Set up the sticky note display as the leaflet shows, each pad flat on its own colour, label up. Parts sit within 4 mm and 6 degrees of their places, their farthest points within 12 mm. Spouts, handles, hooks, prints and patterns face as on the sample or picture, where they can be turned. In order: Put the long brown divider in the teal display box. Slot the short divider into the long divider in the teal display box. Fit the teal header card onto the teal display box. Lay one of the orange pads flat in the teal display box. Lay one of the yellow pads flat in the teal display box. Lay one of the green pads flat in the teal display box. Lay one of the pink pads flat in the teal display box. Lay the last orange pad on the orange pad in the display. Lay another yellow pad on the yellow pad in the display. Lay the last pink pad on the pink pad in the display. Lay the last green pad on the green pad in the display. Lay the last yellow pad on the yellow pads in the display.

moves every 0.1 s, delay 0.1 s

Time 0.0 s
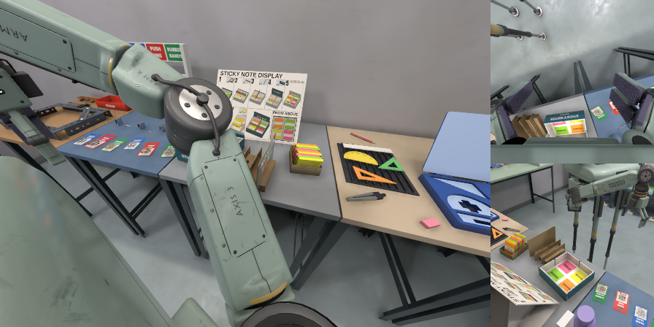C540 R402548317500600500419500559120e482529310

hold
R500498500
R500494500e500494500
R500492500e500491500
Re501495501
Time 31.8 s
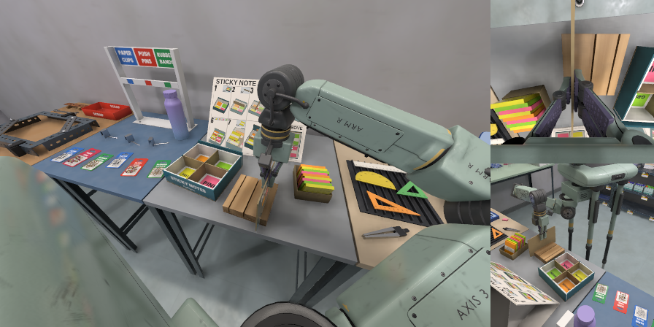C540 R518583329500600500407500537002e587546277

hold
hold
R500491500
R500480500
R498469502500502500500
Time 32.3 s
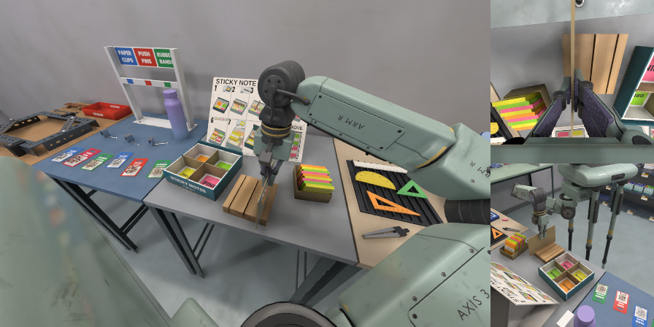C540 R518580329500600500407500537002e587546277

R494463508500506499500
R482472524500518500500
R471486539500531500500e468476529
R466494547500537500500e464488541
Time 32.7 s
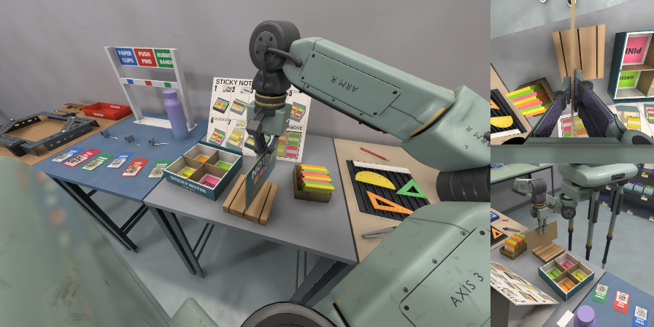C540 R512567337500600500416500555002e580537281

R464496549501539500500e462497544
R465497548502539500500e460503544
R464497549502539500500e456501539
R463497550501540500500e451496533
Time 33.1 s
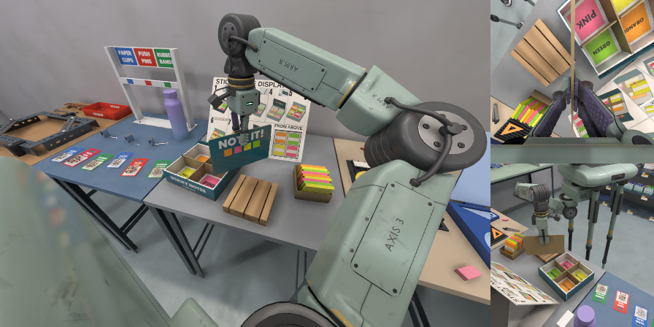C540 R497565357500600499460501592002e563534299

R463496549501540500500e448502533
R463496549502540500500e443505532
R466500548502538500500
R473506538502530499500
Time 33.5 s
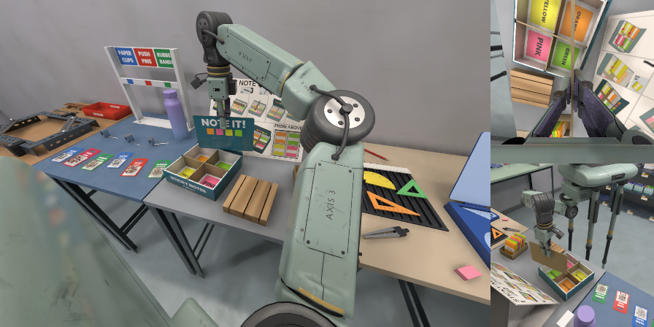C540 R481563379500600499519501598002e539534314

R482511525501520499500
R491509514501511500500
R497505505501504500500
hold
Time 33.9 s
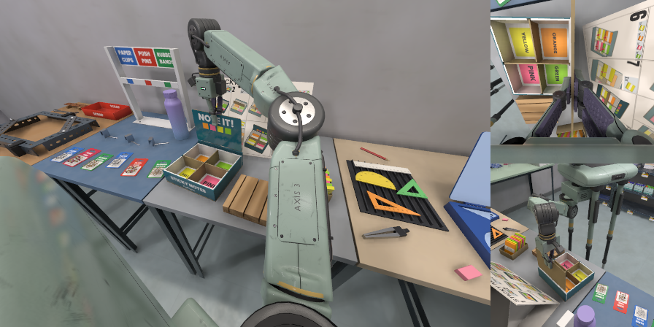C540 R474566388500600499544500590002e523536320

hold
R499504501499500499500
R499509502499500497500
R498513501
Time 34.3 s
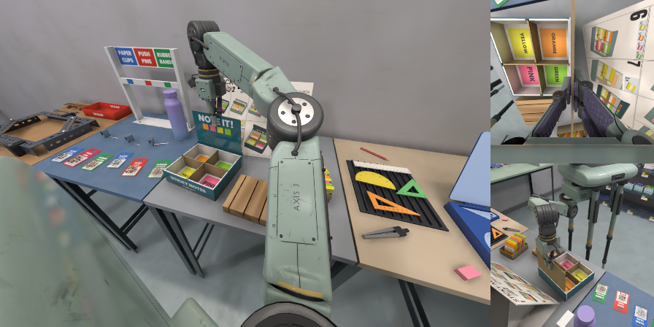C540 R474567389501600499544500590002e523537320

R498514500499500499500
R498510500
R498507501
R500508500500500500500
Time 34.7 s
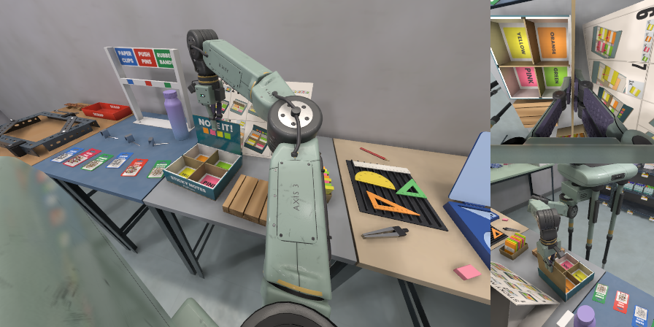C540 R473571389502600499544500590002e523539321

R502509499501500501500
hold
hold
hold
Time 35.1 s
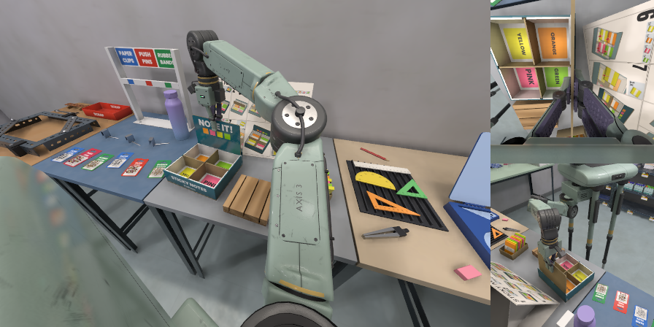C540 R473571389502600501544499590002e525538321

R501504501
R500500501500500500500
R500498502500499500500
R500497503499498500500
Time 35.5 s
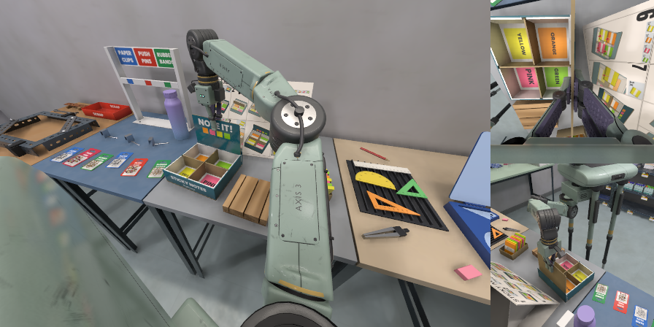C540 R473571388501600500544499590002e525538321

hold
hold
hold
R500499500
hold
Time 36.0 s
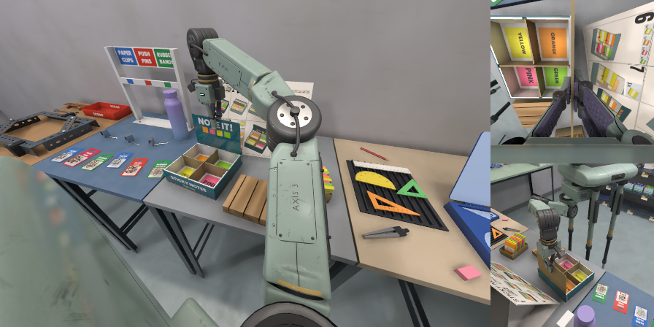C540 R473570389501600499542500591002e523538321

R500499501
R501499502
R500503502500500499500
R499506502499500498500
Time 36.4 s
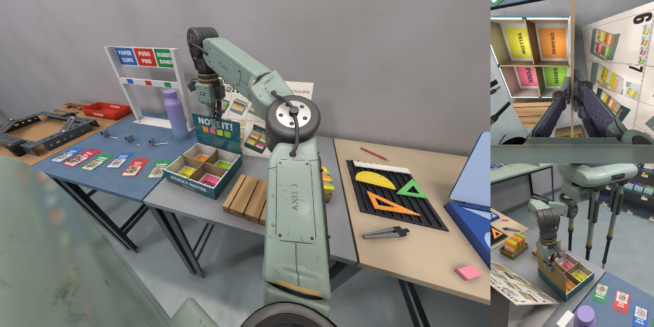C540 R473570390501600499542500591002e523538321

R498505501
R499503501501500500500
R501503500502500502500
R503504499501500503500
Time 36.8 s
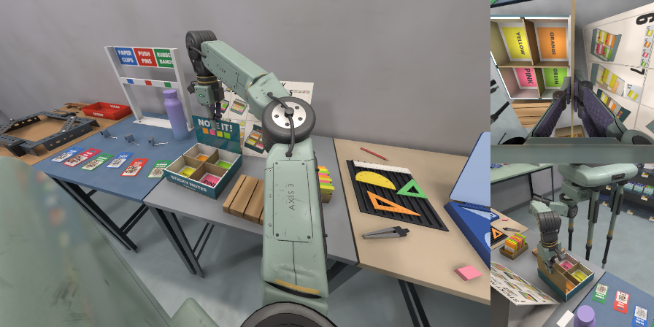C540 R473572390503600499542500591002e521539322

hold
R501502500500500501500
hold
R500500500
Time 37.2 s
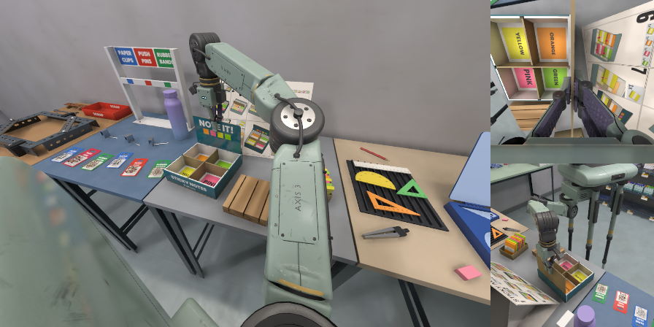C540 R473573390500600500542500591002e525540321

R500501500
R500505500
R499512500
R499522501
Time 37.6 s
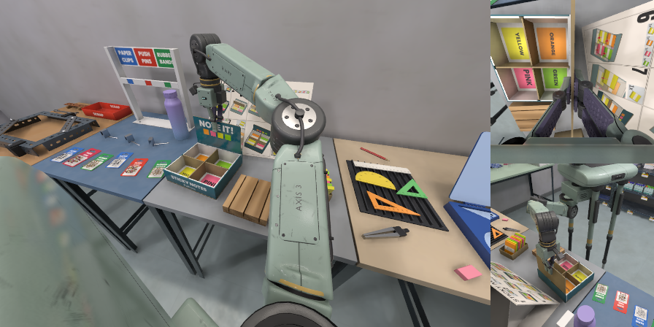C540 R473574390500600500542500591002e526540321

R500528502
R500524501
R500516500
R500511500
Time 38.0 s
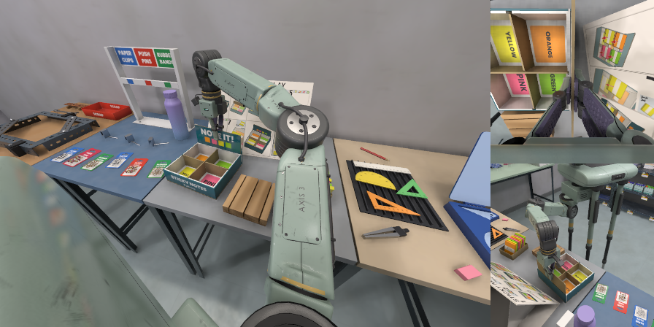C540 R473583390500600500542500591002e529544323

R500513501
R501514501
hold
hold
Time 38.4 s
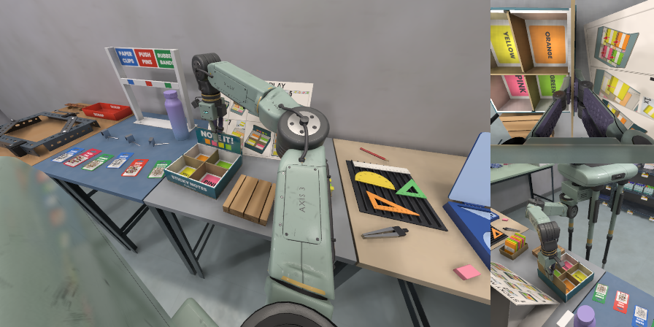C540 R473584390501600501542499591002e529544323

R501507502
R501501502499500501512
R500500501
R500499500
hold
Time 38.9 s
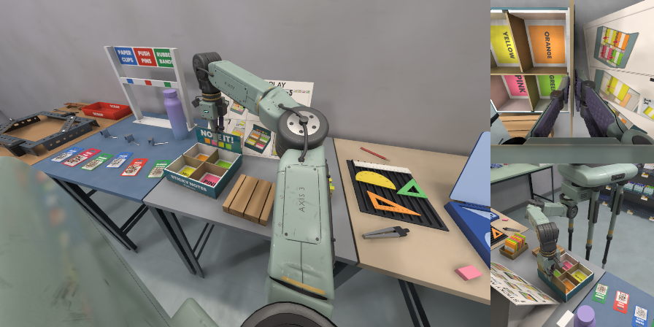C540 R473584390500600499542500591012e529544323

R500498500501500500508
R500494500
R500487500
R500476500
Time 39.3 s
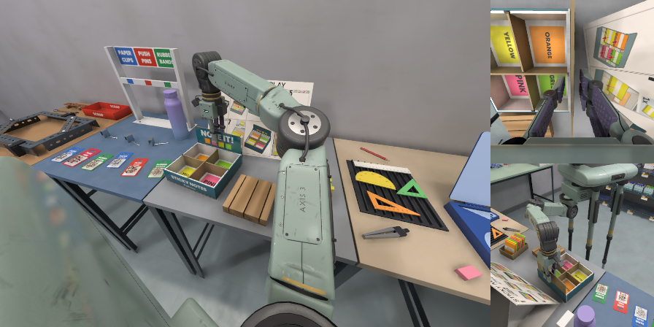C540 R473583390500600500542500591026e529544322

R500469500
R499474500
R500484500
R500492500
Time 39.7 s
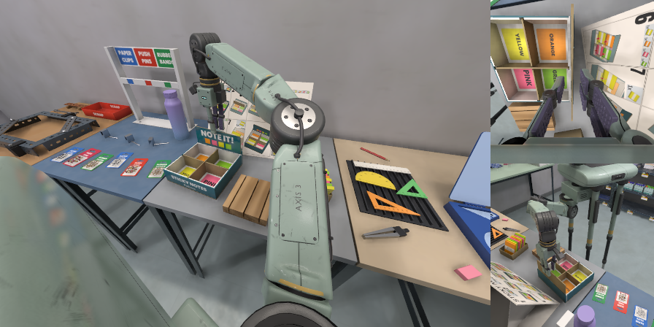C540 R473572390500600501542500591026e525539321

hold
hold
hold
R510494497499509500500
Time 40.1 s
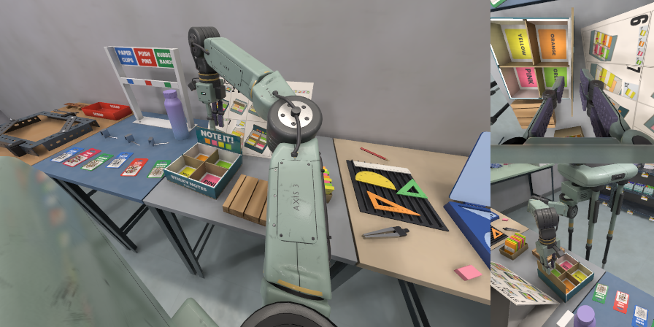C540 R473570390500600500542500591026e523539321

R521489493498521500500
R534493488498534500500
R542501484498544500500
R547505483497548499500
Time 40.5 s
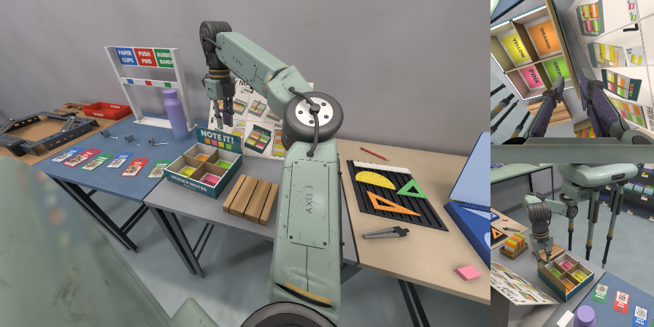C540 R484567386500600498574501567026e530536318

R547505483496548499500e540498482
R547505483496548498500e537500482
R547505483496548498500e534499480
R547504483496549497500e533502480
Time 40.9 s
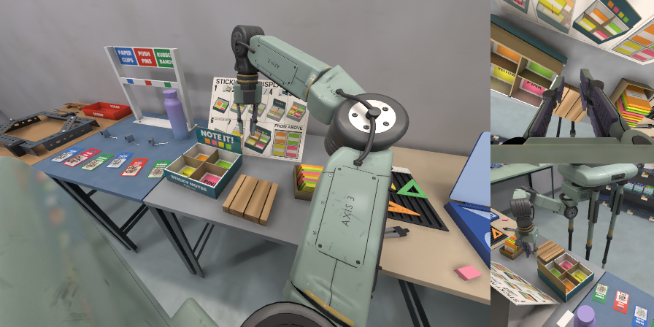C540 R505569379499600494600501501026e549534310

R547505483496549496500e531501479
R547505484496548496500e528502479
R547505483496548495500e526503478
R546505483496547495500e522498477
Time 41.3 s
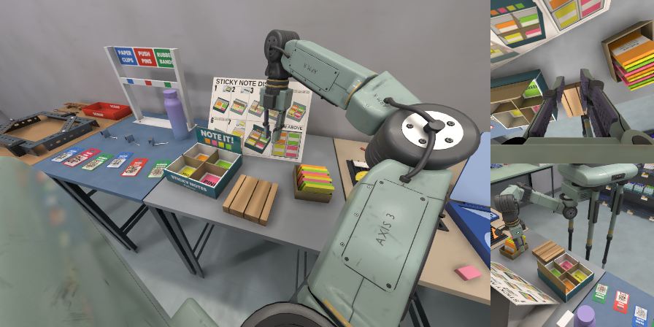C540 R526571371498599490574495433026e563534300

R548504483495549494500e519495476
R546504483495547494500e519502480
R543505484496544494500e516502481
R534504488497535495500e510498484
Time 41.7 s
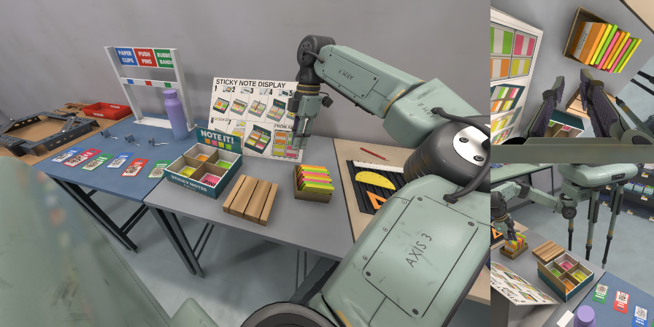C540 R546573363497599485511485402026e573535290

R522501492498523496500
R510501496498511497500
R503501499499504499500
hold
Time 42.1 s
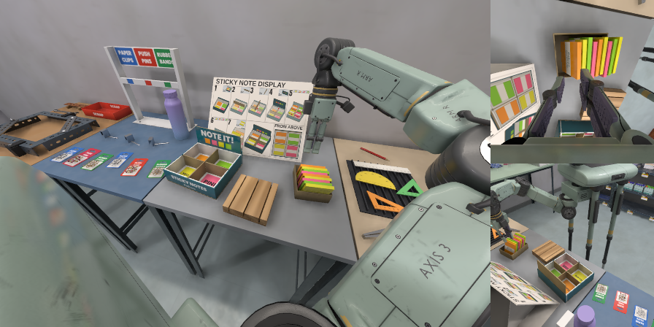C540 R555574360497598483481483403026e575533285

hold
R502505499498499500500
R504512498495499501500
R507521496492498502500
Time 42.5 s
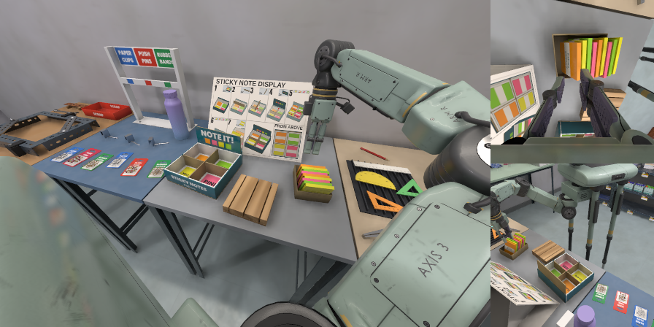C540 R555576360496598481480480404026e576534285

R509526494490498502500
R508523495491499501500
R505516497493499501500
R502509498
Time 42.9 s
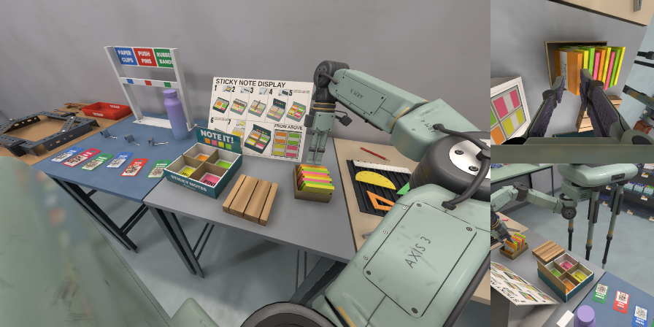C540 R558585358494595468483467407026e577540289

R501506500
R502502507
R503499514
R503500517500500500497
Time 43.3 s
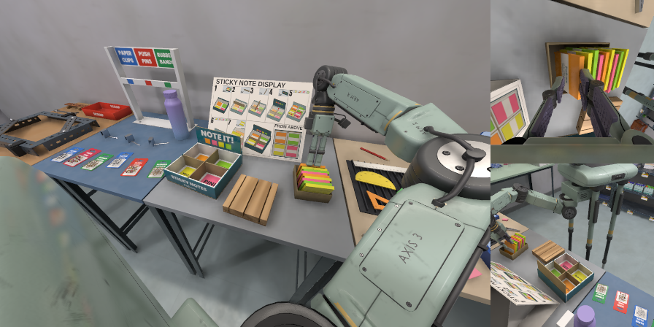C540 R559587360494594466483466408026e576542291

R503500516502500499500
R502496511508500498500
R501492504515500497500
R500492495517500497500
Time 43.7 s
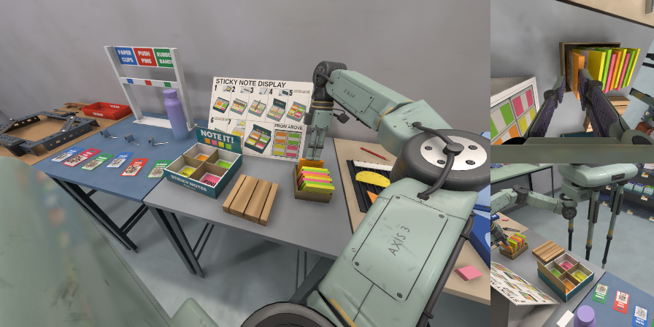C540 R560585365496596473483473405023e573542295

R498495490515500498500e521495465
R498498489513500498500e522504468
R499498490512500498500e518503470
R499498493508500499500
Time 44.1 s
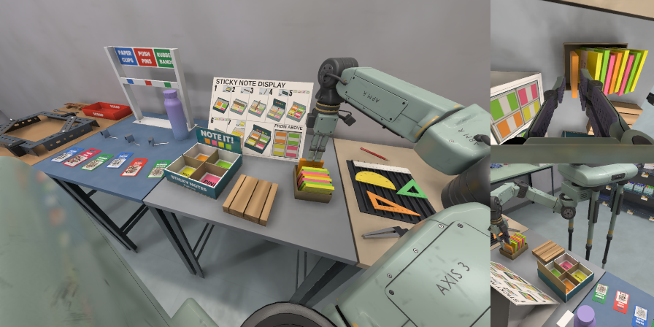C540 R560584361500600495482495402023e582539280

hold
hold
R500501501
R500502500
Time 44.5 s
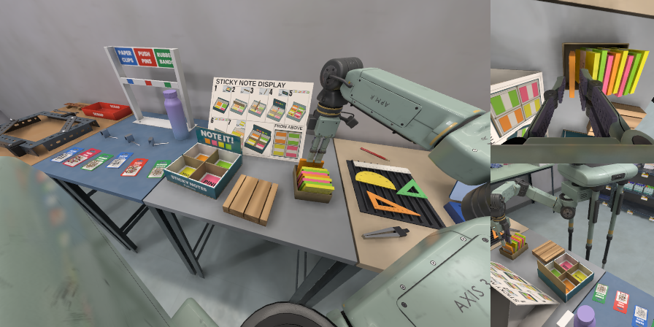C540 R559583360500600500482500402023e585539275

R500510500
R500518500
R500514500
R500504500
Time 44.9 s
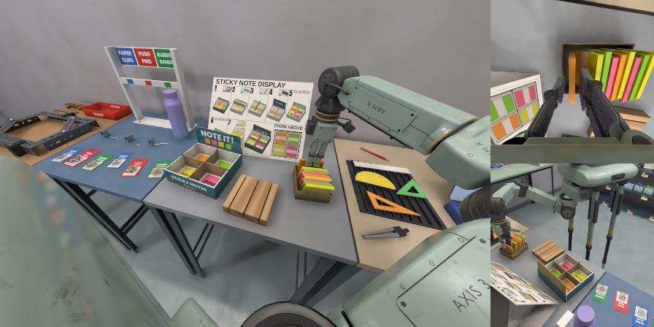C540 R559589360500600500482500402023e585541275

hold
R500500500500500501484
hold
hold
hold
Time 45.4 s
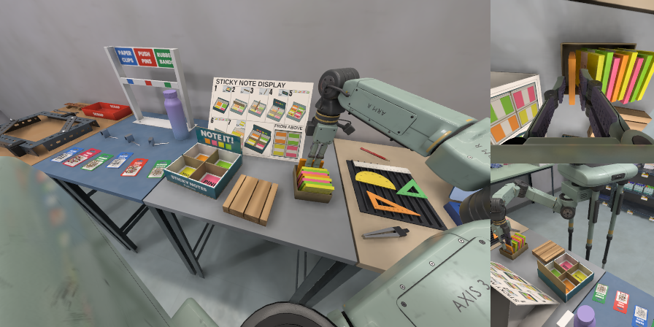C540 R559589360500600500482500402020e586542275

hold
hold
hold
hold
R500491500
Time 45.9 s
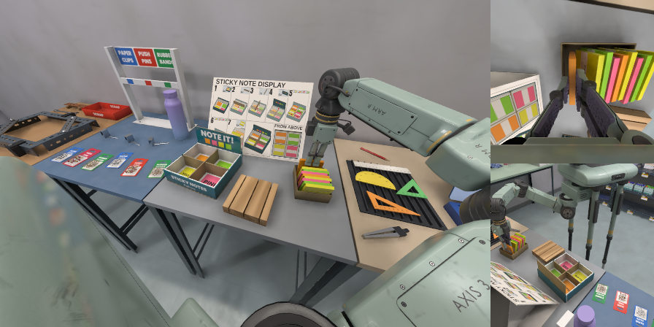C540 R559589360500600500482500402010e586542275

R500480500
R499466500
R497458500500498499500
R483465501499487500500
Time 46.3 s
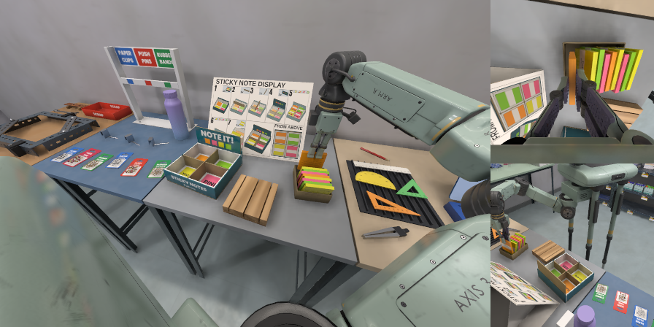C540 R559578360500600500483500402010e584538275

R468479502498476501500
R452493503497465502500
R444502502497459502500
R439505502497455503500
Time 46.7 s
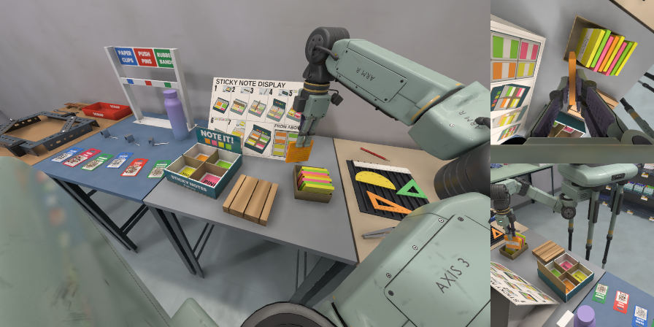C540 R543570361498600497524497403010e578535282

R439505503497455504500e483515536
R439504505498455505500
R441504506498455506500
R442502508499455507500
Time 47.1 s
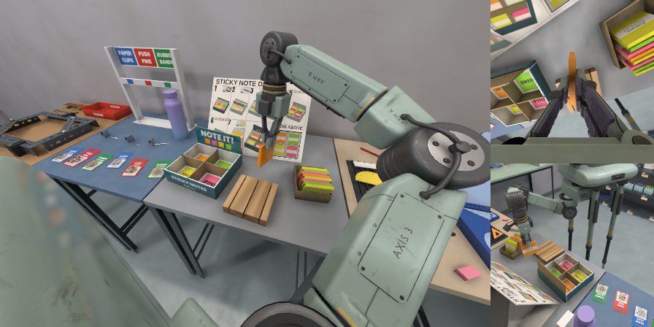C540 R516572363497600491580497440010e570540297

R440500511499453508500
R442499514499453508500
R444499516500454508500
R443498519500453509500e446501526
